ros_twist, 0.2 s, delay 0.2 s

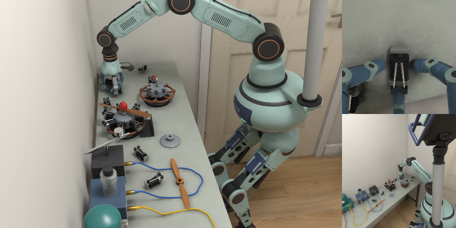R 536 -283 818, -1 0 -100, 87 49 -1, 45, tips 0 -30 147, 27 16 146, -26 15 147. Base. Camera 762 1075 1618, -28 -77 -57, -94 35 0

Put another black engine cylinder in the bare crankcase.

twist: {linear: {x: 0.000, y: 0.000, z: 0.000}, angular: {x: 0.00, y: 0.00, z: 0.00}}
gripper: {position: 0.038}
thumb: {thumb_x: 0.000, thumb_y: 0.027, thumb_z: 0.000}
index: {index_x: -0.021, index_y: -0.015, index_z: 0.000}
middle: {middle_x: 0.026, middle_y: -0.015, middle_z: 0.000}
cmd_vel: {linear: {x: 0.000, y: 0.000}, angular: {z: 0.00}}
